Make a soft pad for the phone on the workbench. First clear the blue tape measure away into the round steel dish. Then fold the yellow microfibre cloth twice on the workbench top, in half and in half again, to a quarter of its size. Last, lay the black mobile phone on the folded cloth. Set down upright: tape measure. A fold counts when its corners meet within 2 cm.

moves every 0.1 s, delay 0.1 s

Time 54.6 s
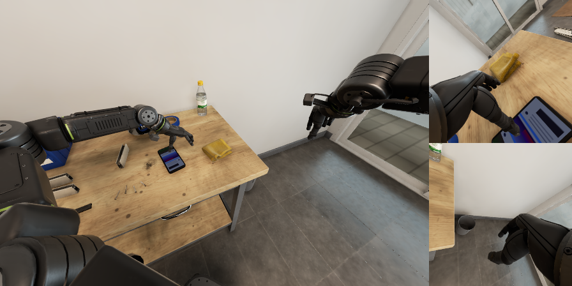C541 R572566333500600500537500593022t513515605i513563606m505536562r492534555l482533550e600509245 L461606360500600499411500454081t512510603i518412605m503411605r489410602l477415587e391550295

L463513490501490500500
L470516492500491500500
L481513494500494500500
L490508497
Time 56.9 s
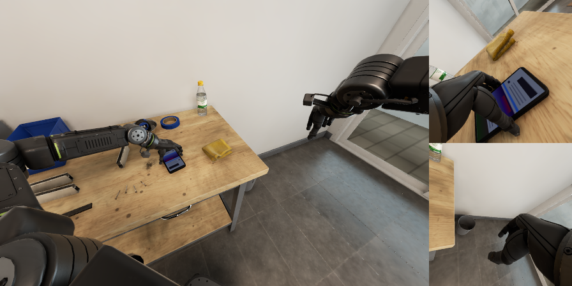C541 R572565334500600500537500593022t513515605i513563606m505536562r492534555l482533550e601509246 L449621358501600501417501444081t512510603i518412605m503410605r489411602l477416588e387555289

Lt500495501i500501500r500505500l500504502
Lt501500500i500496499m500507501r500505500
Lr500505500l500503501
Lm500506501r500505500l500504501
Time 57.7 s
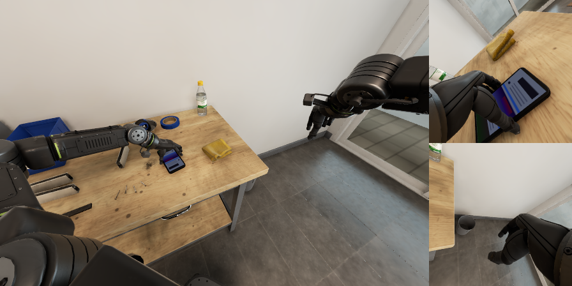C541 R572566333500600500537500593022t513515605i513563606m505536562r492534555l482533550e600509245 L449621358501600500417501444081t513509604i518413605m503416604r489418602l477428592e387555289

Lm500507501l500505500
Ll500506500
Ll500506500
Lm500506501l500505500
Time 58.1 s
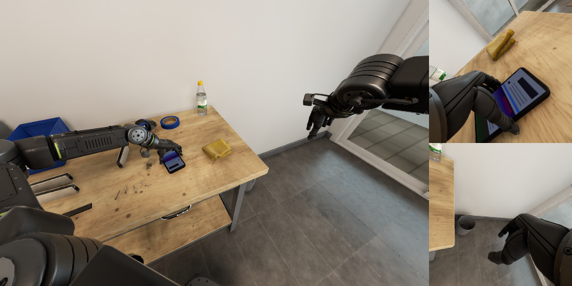C541 R572565333500600500537500593022t513515605i513563606m505536562r492534555l482533550e600509245 L449621358501600500417501444081t512509604i518413605m503418605r489418602l477436592e387555289

Ll500505500
Ll500505500
Ll500505500
Ll500505500
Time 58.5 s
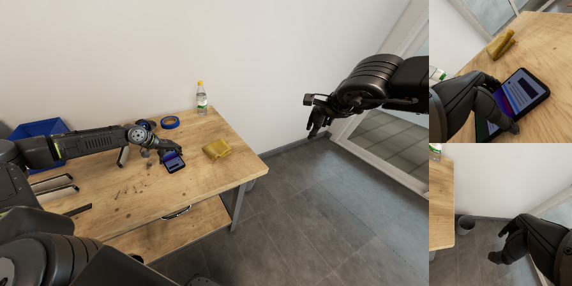C541 R572565333500600500537500593022t513515605i513563606m505536562r492534555l482533550e600509245 L450621358501600501417501444081t512509604i518413605m503419605r489418602l477442592e387555289

Lt500496501m500501500l500499501
Lt500482503i500508502m500505500r500502500l500477498
Lt501467502i499516503m500509500r500504501
Lt502457498i499521503m500514500r500506501
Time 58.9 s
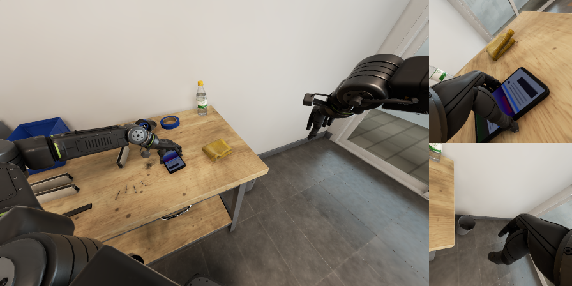C541 R572565333500600500537500593022t513515605i513563606m505536562r492534555l482533550e601509245 L449621358501600500417501444074t513504605i518417606m503418604r489418602l476426591e387555289

L500496499t502460498i499518502m500515500r500508501
L500490499t501461497i500518502m500516500r501507501
L500485499
L500482498
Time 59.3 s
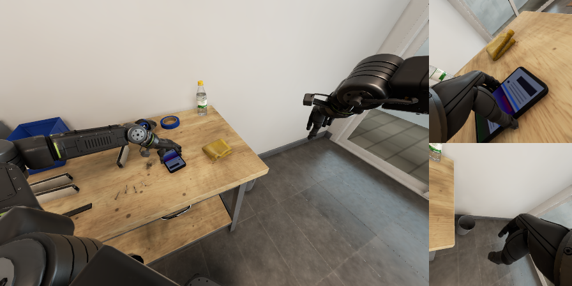C541 R572566333500600500537500593022t513515605i513563606m505536562r492534555l482533550e601509245 L449619357500600500417500444072t514503605i517417606m503418605r489419602l476421590e387554288

L501486498
L501490498
hold
Lt499461497i500518502
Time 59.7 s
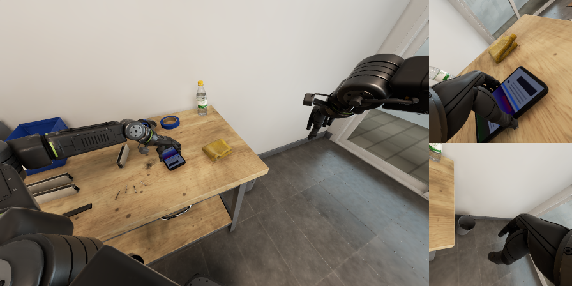C541 R572565333500600500537500593022t513515605i513563606m505536562r492534555l482533550e601509245 L449616357500600500417500444072t514503605i517417606m503418605r489418602l476421590e386554288

hold
hold
L509489500
L519481503500501500500
L531474506t498461497
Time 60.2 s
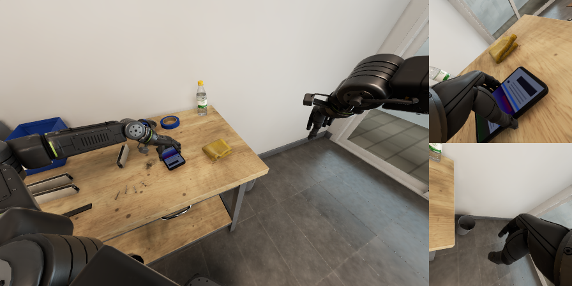C541 R572565333500600500537500593022t513515605i513563606m505536562r492534555l482533550e601509245 L450616357500600500417500444072t513503605i517417606m503418605r489418603l476421590e386554288

L540473509501502500500e519485525
L548479511501503500500
L554486512
L558492513500503500500
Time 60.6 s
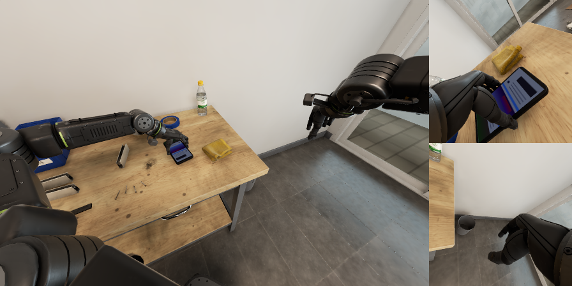C541 R572565333500600500537500593022t513515605i513563606m505536562r492534555l482533550e601509245 L460609360500600500416500445072t512503605i517417606m503418605r489418603l476421590e391550295

L561496513
L562498514500503500500
L562499513e548492536
L562500513501503500500e552492534
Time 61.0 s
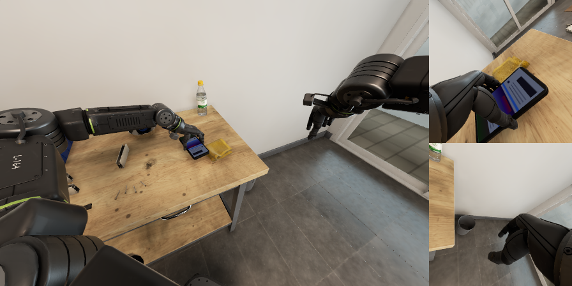C541 R572565333500600500537500593022t513515605i513563606m505536562r492534555l482533550e601509245 L478607365500600499415500448072t512503605i518417606m503418605r489418603l476421590e403546307

L561500513e552494530
L554500511501502500500e548498525
L545500509501502499500e542500520
L530499506
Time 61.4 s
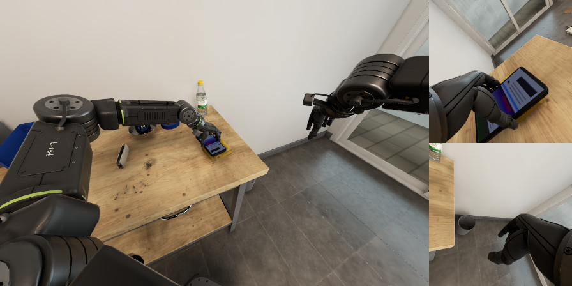C541 R572565333500600500537500593022t513515605i513563606m505536562r492534555l482533550e600509245 L497607369499600500413499450072t512503605i518417606m503418605r489418603l476421590e418544316

hold
hold
L501499498500500500500
L500499498
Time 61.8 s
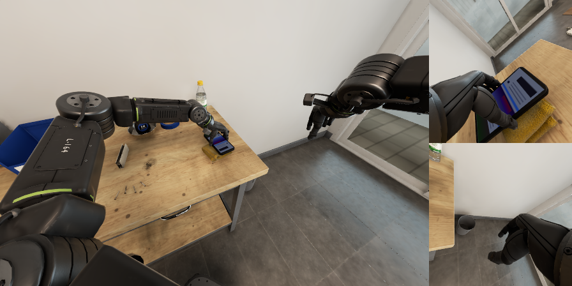C541 R572565333500600500537500593022t513515605i513563606m505536562r492534555l482533550e600509245 L504608371500600500413500451072t512503605i518417606m503418605r489418603l476421590e424544319

hold
L500500499
L500507499
L500514499
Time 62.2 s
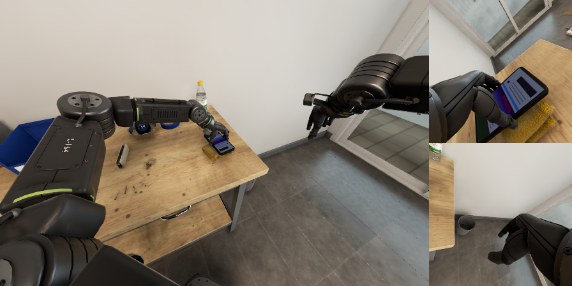C541 R572565333500600500537500593022t513515605i513563606m505536562r492534555l482533550e600509245 L504608371500600500413500451072t512503605i518417606m503418605r489418603l476421590e425544319

L500518498
L499517497
L499515496
L499512495
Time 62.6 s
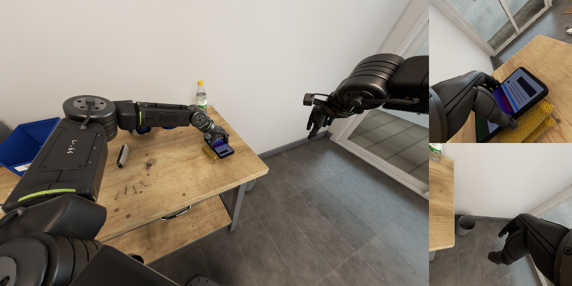C541 R572565333500600500537500593022t513515605i513563606m505536563r492534555l482533550e600509245 L504613371500600500413500451072t512503605i518417606m503418605r489418603l476421590e425547319

L499508496t502460496m500514499r500504500
hold
hold
hold
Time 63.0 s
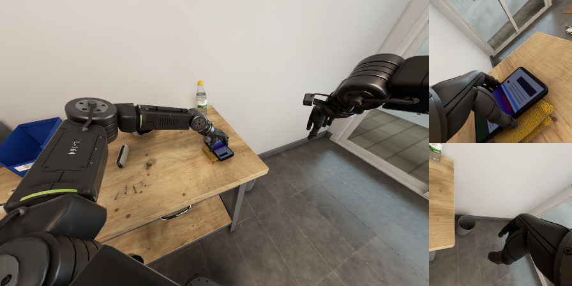C541 R572565333500600500537500593022t513515605i513563606m505536562r492534555l482533550e600509245 L504616370500600500413500451072t513502605i517416606m503417605r489417602l476421590e425548320

hold
Lt502464498i499517502m501513500
Lt500481502i500508502m501505501r500500501l500496499
Lt500501501i500499500m500497501r500497500l500493497
Lt500508498i500496499m500494500r501496500l500493497
Lt500508498i500497499r501495500
Lt500507498i501497499r500496500
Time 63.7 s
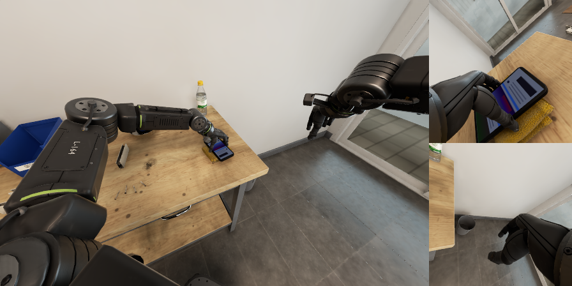C541 R572565333500600500537500593022t513515605i513563606m505536562r492534555l482533550e600509245 L504616370500600500413500451081t513507604i517413605m503413606r490414602l476415587e425548320

Lt500502500
Li501500500
L500495498i500501500
L500488499
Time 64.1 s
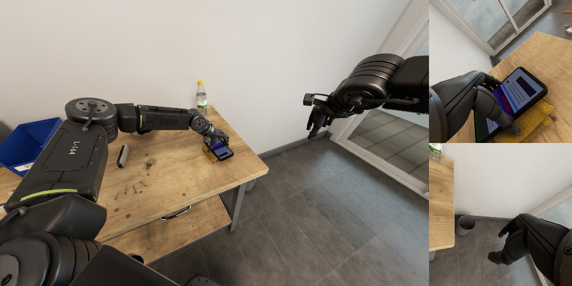C541 R572565333500600500537500593022t513515605i513563606m505536562r492534555l482533550e600509245 L504616370500600500413500451081t513510603i518413605m503411605r489411602l476413586e425548320

L500476498
L499464498i500497499e496486497
L494453495i500496499e491480494
L486446490e482478489
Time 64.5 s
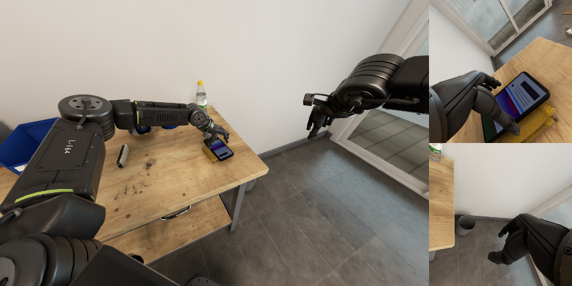C541 R572565333500600500537500593022t513515605i513563606m505536563r492534555l482533550e600509245 L504607370500600500413500451081t513510603i518413605m503411605r489411602l476413586e423544318

L475446485e471481483
L466450479e463486478
L463459478e463490477
L467469480
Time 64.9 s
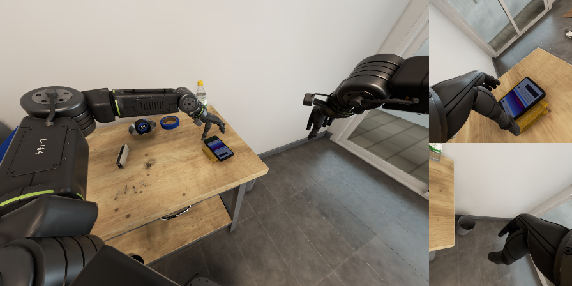C541 R572565333500600500536500593022t513515605i513563606m505536562r492534555l482533550e600509245 L495592365500600500413500451081t513510603i518411604m503411605r489411602l476413586e413539312

L476479485
L487488491
hold
hold
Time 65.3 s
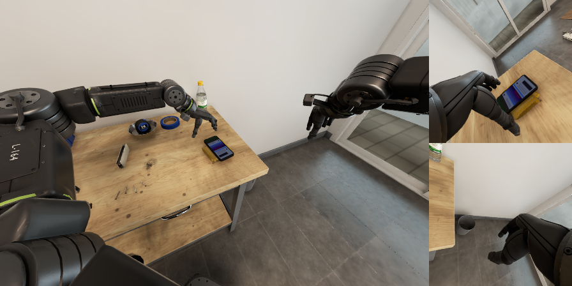C541 R572566333500600500537500593022t513515605i513563606m505536562r492534555l482533550e601509245 L489587362500600500413500451081t513510603i518411604m503411605r489411602l476413586e407538309

hold
hold
hold
hold
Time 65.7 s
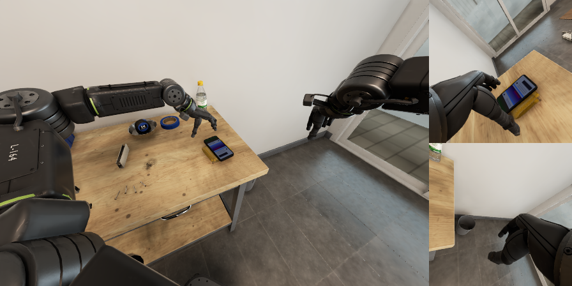C541 R572566333500600500537500593022t513515605i513563606m505536562r492534555l482533550e600509245 L489587361500600500413500451081t513510603i518411604m503411605r489411602l476413586e407538308

hold
hold
hold
hold
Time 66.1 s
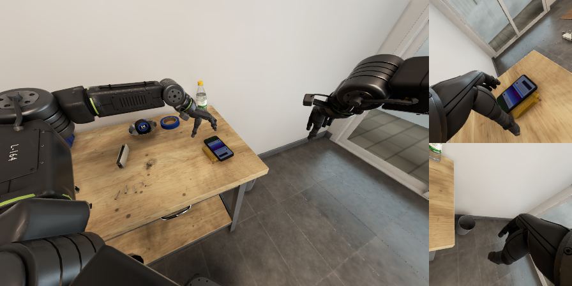C541 R572566333500600500537500593022t513515605i513563606m505536562r492534555l482533550e600509245 L489587361500600500413500451081t513510603i518411604m503411605r489411602l476413586e407538308

L500499498
done
